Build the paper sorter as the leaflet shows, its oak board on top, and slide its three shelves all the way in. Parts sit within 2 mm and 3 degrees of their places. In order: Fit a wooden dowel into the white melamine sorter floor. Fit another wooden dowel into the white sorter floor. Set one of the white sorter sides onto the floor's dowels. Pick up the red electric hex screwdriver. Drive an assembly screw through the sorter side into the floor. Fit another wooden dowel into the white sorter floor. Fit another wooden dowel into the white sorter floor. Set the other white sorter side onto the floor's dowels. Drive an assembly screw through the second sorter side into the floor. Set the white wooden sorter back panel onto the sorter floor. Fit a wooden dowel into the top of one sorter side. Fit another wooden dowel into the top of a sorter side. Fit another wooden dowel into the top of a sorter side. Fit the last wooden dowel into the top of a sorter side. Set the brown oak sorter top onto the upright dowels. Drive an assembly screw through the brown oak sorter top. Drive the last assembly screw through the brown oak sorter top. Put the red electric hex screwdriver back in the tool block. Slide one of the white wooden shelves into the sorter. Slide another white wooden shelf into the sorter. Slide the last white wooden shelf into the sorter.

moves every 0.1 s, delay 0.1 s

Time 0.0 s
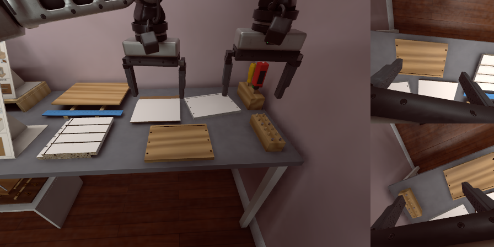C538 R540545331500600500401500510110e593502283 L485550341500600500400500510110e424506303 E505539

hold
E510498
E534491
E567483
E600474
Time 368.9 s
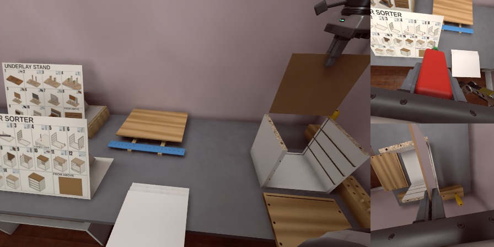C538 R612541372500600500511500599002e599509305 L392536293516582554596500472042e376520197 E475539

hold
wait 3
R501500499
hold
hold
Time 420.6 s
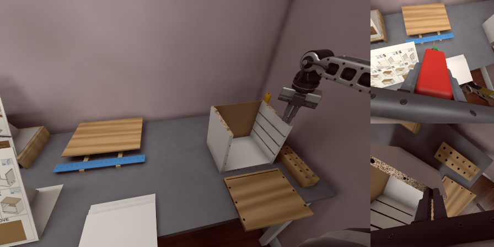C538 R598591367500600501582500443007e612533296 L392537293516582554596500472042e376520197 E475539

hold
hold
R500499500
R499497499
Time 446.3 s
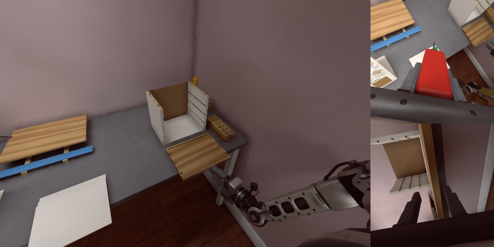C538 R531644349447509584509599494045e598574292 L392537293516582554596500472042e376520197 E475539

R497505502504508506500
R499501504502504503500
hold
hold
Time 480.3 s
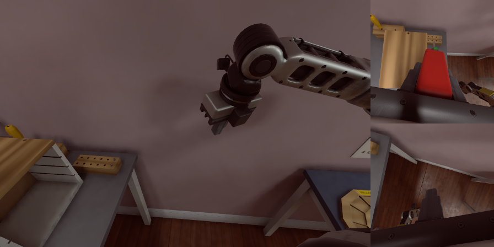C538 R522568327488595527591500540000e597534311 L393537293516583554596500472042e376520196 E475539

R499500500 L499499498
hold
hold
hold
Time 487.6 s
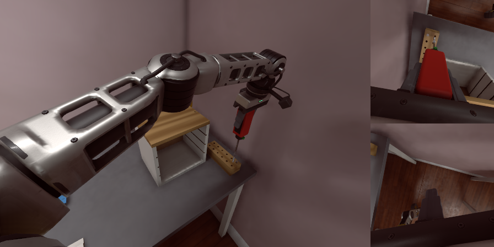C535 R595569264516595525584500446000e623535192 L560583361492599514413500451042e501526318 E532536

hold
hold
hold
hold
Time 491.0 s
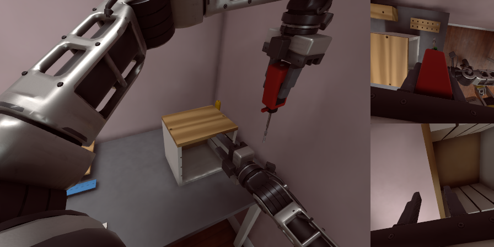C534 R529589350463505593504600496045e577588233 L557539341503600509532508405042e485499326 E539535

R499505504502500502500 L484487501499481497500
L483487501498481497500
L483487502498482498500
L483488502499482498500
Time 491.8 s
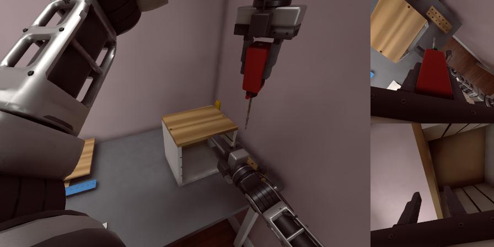C534 R528591353463500593500600500045e573590234 L542529343505600507577500436042e471494328 E539535

L482490503498481498500
L482490503498482498500
L482490504499482498500
L482491504498482498500
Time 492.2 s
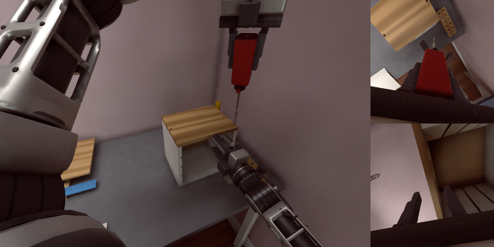C534 R528591353463500593500600500045e573590234 L535526344507600505592496460042e464492327 E539535

L482492504498482498500
L482493505498482498500
L482492505498482498500
L481493505498482499500
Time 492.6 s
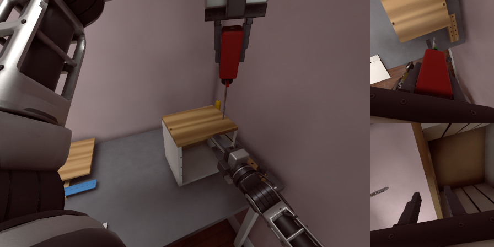C534 R528591353463500593500600500045e573590234 L527522346508600504599492487042e456492327 E539535

L481494505498482499500
L482494506497481498500
L481495507497481498500
L481495507498482499500
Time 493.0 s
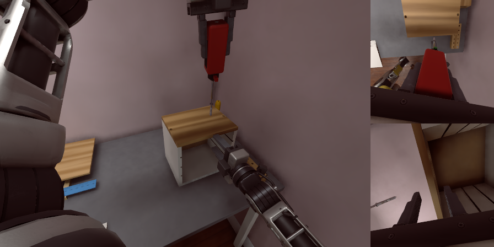C534 R528591353463500593500600500045e573590234 L519520349510599503598490515042e450492327 E539535

L482496507498482499500
L482497507497482499500e486500496
L482499508497482498500
L482499508497482498500
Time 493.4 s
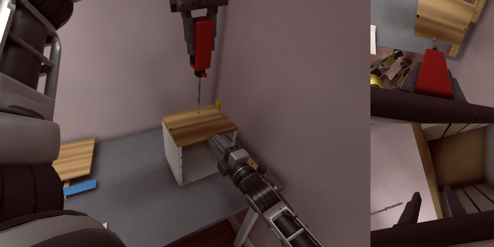C534 R528591353463500593500600500045e573590234 L511519352511599502590490542042e444493326 E539535

L482500508497482499500
L483501509497482499500
L483503510497482499500
L484504510497482499500
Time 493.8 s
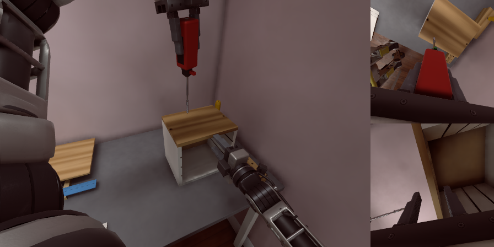C534 R528591353463500593500600500045e573590234 L503519356513599500575490565042e438495326 E539535

L485505510497482499500
L486506510497482500500
L486508511497482500500
L488510511497482499500
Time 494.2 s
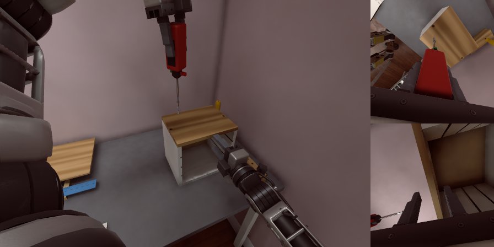C534 R528591353463500593500600500045e573590234 L497522361514599499555493584042e434498326 E539535

L489511511497482499500
L491512511497482499500
L493512510497484499500e496503500
L495510508497486500500
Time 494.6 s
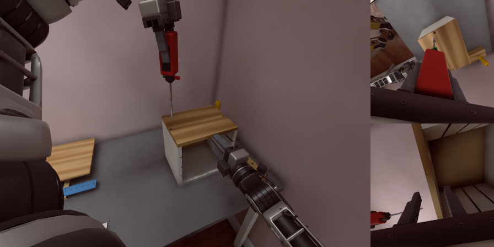C534 R528591353463500593500600500045e573590234 L492527366516599499530497595042e431501326 E539535

L497506505498490500500
L498504503499494500500
L499502502
hold
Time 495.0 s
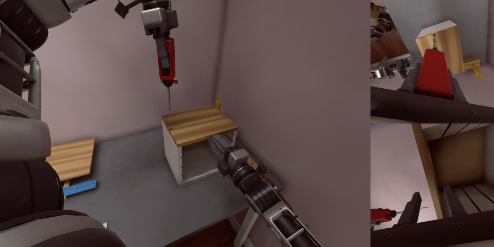C534 R528591353463500593500600500045e573590234 L490531368516599498514500599042e430502326 E539535

hold
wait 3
R500500501
hold
hold
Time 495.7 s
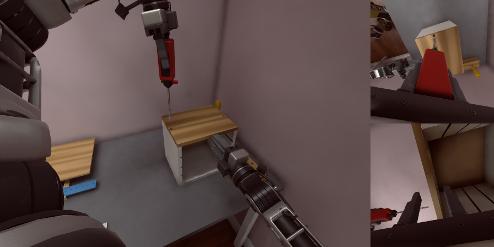C534 R528591353463500593500600500045e573590234 L490531369516599498514500599042e430502326 E539535

hold
R498500502 L500501499
R497500506 L500505499
R494499512 L500510499499499499500
R492499516500499500500 L500513499
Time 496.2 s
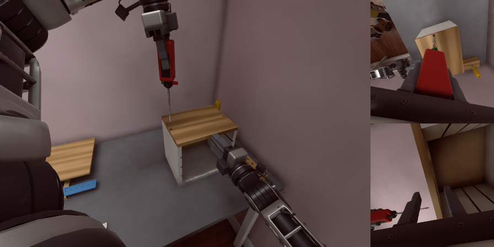C534 R527591354463500593500600500045e572589236 L490532369516599498514500599042e429503326 E539535

R491500519 L499513499
R491500521 L500512499
R490500520 L500510500
R492500518 L500508500
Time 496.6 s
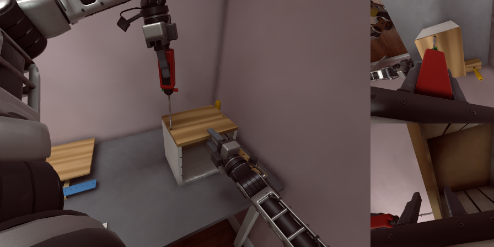C534 R523591362462500592500600500045e568584243 L491538368517599497513500599042e427505327 E539535

R494500513 L500505500
R496499508 L500502500
R499500504
L500499499
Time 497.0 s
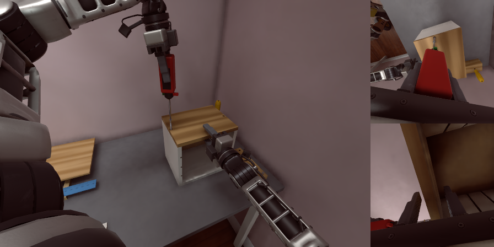C534 R521591368462500592500600500045e563580249 L490541368517599497513501599042e427507327 E539535

hold
hold
R500500499500500500460
R500500499500500500460 L500499500
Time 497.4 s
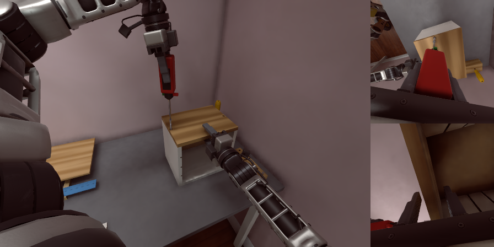C534 R521591369462500592500600500045e562580250 L490541368517599497513501599042e427507327 E539535

R500500500500500500464
hold
hold
hold
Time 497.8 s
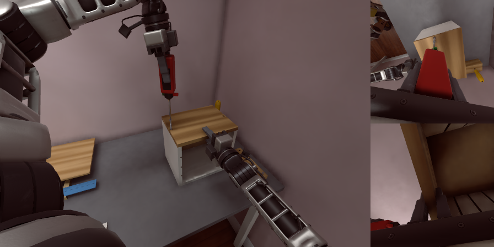C534 R521591369462500592500600500015e562580250 L490541368517599497513500599042e427507327 E539535

hold
L500500500
L500502500
L500504500
L500506500
L500506500
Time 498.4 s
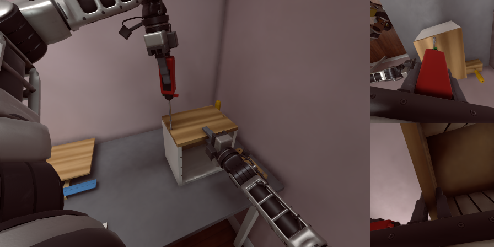C534 R521591369462500592500600500015e562580250 L490542368517599497513500599042e426507327 E539535

L500506500
L500504500
L500505500
hold
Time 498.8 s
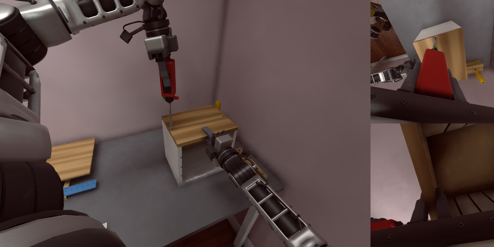C534 R521591369462500592500600500015e562580250 L491544368517599498513500599042e426508327 E539535

hold
L499505501
L499506501
L500507500
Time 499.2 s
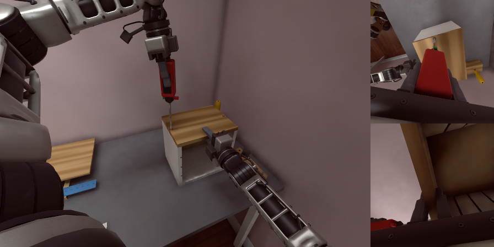C534 R521591369462500592500600500015e562580250 L491544368517599498513500599042e426508327 E539535

L500508500
hold
L500508501
L500509500
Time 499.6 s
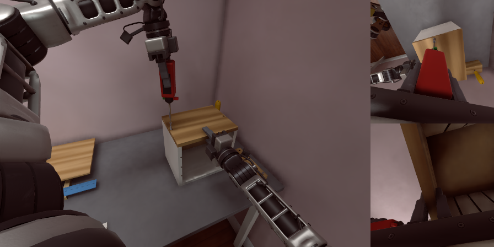C534 R521591369462500592500600500015e562580250 L490545369516599498512500599042e426508327 E539535

hold
hold
L500509501
hold
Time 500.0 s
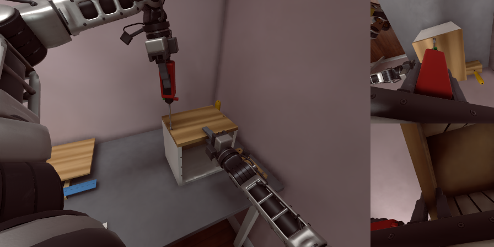C534 R521591369462500592500600500015e562580250 L490545369516599498512500599042e426509327 E539535

hold
L500509500
hold
L500509500
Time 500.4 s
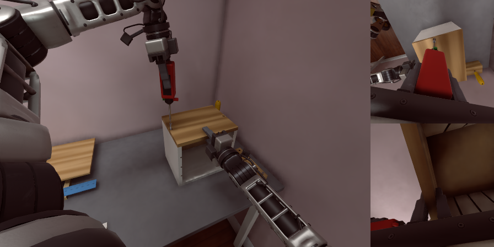C534 R521591369462500592500600500015e562580250 L490546369517599498512500599042e426509327 E539535

L501509500
L501509500
hold
L500509500
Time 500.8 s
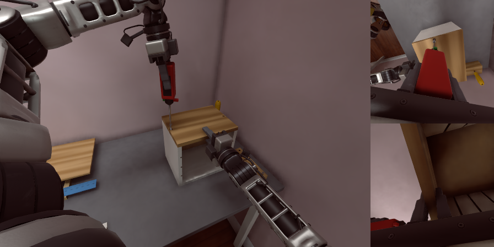C534 R521591369462500592500600500015e562580250 L490546369516599498512500599042e426509327 E539535

L500509500
hold
L501509500
hold
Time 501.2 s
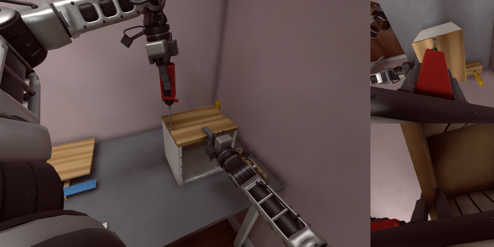C534 R521591369462500592500600500015e562580250 L490547369517599498511500599042e425509327 E539535

L500509500
hold
L500509500
hold
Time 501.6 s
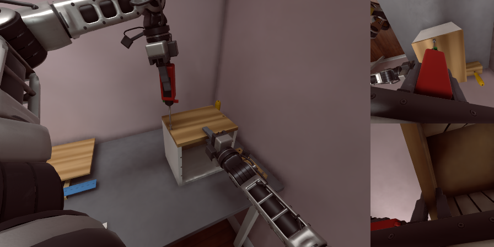C534 R521591369462500592500600500015e562580250 L490547369517599498511500599042e425510327 E539535

L501509500
hold
L500509500
L500509500
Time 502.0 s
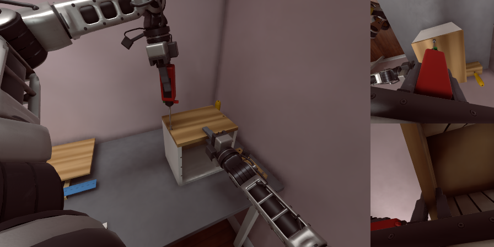C534 R521591369462500592500600500015e562580250 L490548369516599498511500599042e425510327 E539535

L500509500
L501509500
L501509500
L500509500
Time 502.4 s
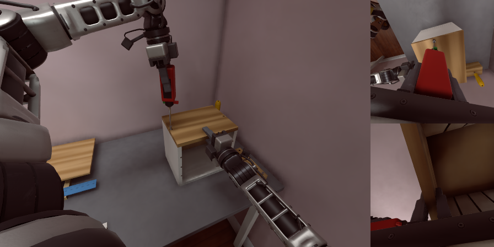C534 R521591369462500592500600500015e562580250 L490548369517599498511500599042e425510328 E539535

L500509500
L500509500
L500509500
L500510500
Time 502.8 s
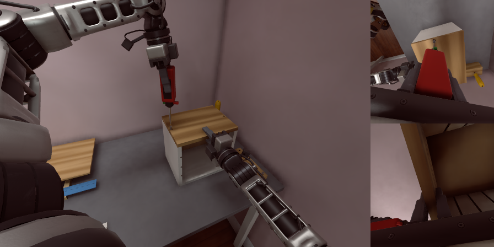C534 R521591369462500593500600500015e562580250 L490549369517599498510500599042e425510328 E539535

hold
hold
L501509500
L501509500
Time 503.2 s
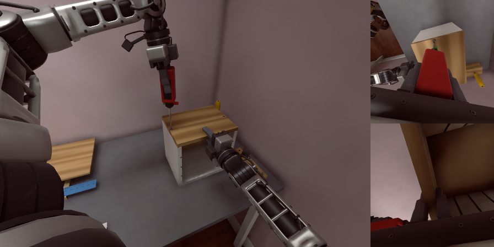C534 R521591369462500593500600500015e562580250 L490549369517599498510500599042e425510328 E539535

L500509500
L500509500
L500509500
L500510499
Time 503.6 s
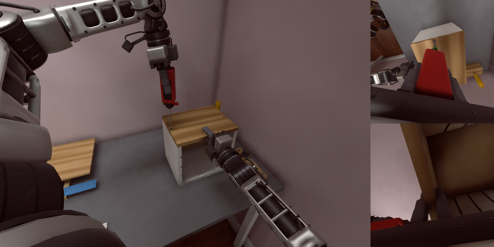C534 R521591369462500593500600500015e562580250 L490550369517599498510500600042e425511328 E539535

hold
hold
L501509500
L501510500
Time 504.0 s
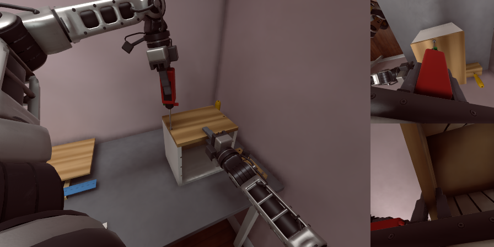C534 R521591369462500593500600500015e562580250 L490550369517599499510499600042e424511328 E539535

hold
hold
L500510500
hold
